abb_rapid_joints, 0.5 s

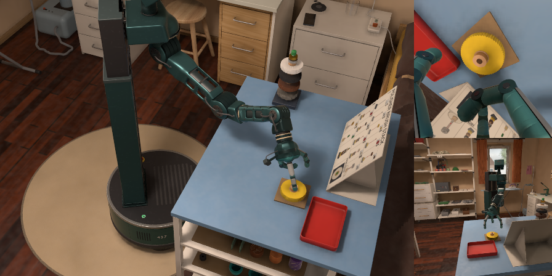R joints 48 63 56 -26 -76 -130, 507 -527 98, 24 -17 -96, 11 98 -14, 97, tips 0 -75 153, -19 -11 99, -64 37 153. Torso joints 470. Base. Camera 2 -1736 1545, 10 70 -70, 99 -14 1
MoveAbsJ [47.7,62.5,56.3,-26.4,-75.6,-130.4], vmax, fine, tool0;
g_MoveTo 97.0;
Set_thumb [0.0,-74.8,152.8];
Set_index [-18.7,-10.8,99.3];
Set_middle [-64.2,37.1,152.8];
Set_torso [469.5];
Set_base [0.0,0.0,0.0];

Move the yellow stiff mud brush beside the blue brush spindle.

MoveAbsJ [48.8,59.4,59.2,-26.0,-75.1,-130.7], vmax, fine, tool0;
Set_thumb [0.0,-74.6,152.8];
Set_index [-18.1,-11.0,99.4];
Set_middle [-64.0,37.6,152.0];
Set_base [-0.1,0.0,0.0];
